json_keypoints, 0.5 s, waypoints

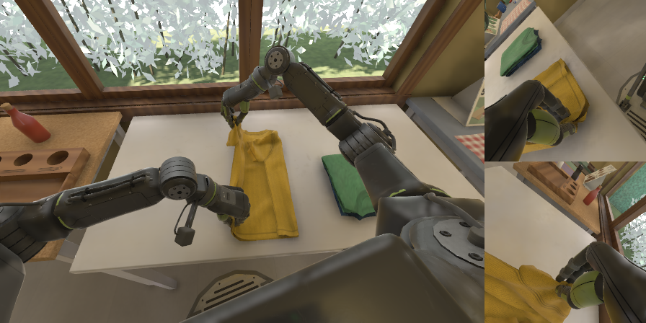R 556 -165 130, 2 11 -99, 31 94 11, 0, tips 15 38 124, 21 52 126, 3 51 125, -13 47 122, -28 49 109. L 279 -70 38, 1 4 -100, 29 96 4, 0, tips 15 -37 125, 19 -53 126, 4 -52 126, -13 -47 122, -28 -49 109. Base. Head -20 52. Camera 93 -27 546, 58 -21 -79, -34 -94 0
{"right": {"points": [553.1, -177.7, 249.2, 552.5, -174.4, 128.9, 558.8, -155.5, 131.0], "thumb": [14.7, 37.5, 124.1], "index": [21.3, 52.0, 125.7], "middle": [3.1, 51.0, 125.2], "ring": [-12.6, 47.3, 121.5], "little": [-27.8, 49.4, 108.8]}, "left": {"points": [278.1, -74.4, 158.0, 281.8, -59.9, 38.5, 276.0, -79.3, 37.7], "thumb": [14.5, -36.9, 125.1], "index": [18.9, -52.5, 126.1], "middle": [3.9, -51.9, 126.0], "ring": [-13.0, -47.0, 121.9], "little": [-28.0, -48.6, 109.2]}, "base": [0.0, 0.0, 0.000], "head": [-0.348, 0.909]}

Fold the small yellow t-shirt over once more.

{"right": {"points": [540.1, -219.6, 245.2, 540.1, -211.5, 125.1, 547.7, -193.2, 127.9], "thumb": [17.5, 57.9, 116.3], "index": [19.9, 39.9, 120.6], "middle": [4.0, 45.4, 122.4], "ring": [-12.6, 47.9, 121.5], "little": [-27.8, 49.7, 108.7]}, "left": {"points": [275.1, -80.3, 158.3, 279.7, -65.9, 38.8, 272.4, -84.7, 38.0], "thumb": [16.9, -60.6, 116.3], "index": [19.4, -36.8, 119.8], "middle": [4.5, -44.8, 122.6], "ring": [-13.0, -46.8, 121.8], "little": [-27.9, -49.3, 109.2]}, "base": [0.1, 0.1, 0.000]}
